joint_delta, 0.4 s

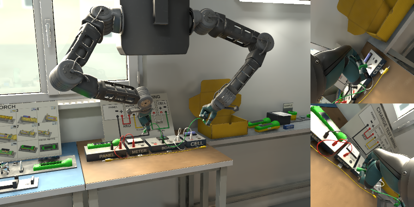R joints 43 35 -119 123 -118 51 84, 19 -43 142, 0 33 -94, -100 -1 0, 1, tips 19 36 106, 20 57 107, 6 45 62, -10 44 56. L joints 20 74 -92 123 -99 67 27, 14 270 143, -21 -36 -91, 97 -18 -15, 1, tips 20 -35 106, 20 -56 108, 6 -45 62, -10 -43 56. Torso joints 532. Base. Camera 1320 -423 543, -93 30 -19, 31 95 -2

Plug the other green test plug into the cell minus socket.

R441421510445466396452499t502509496i501491495m500500500r500500500 L467509493422640470223499t500490495i501509495m500500500r500501500 B500500500
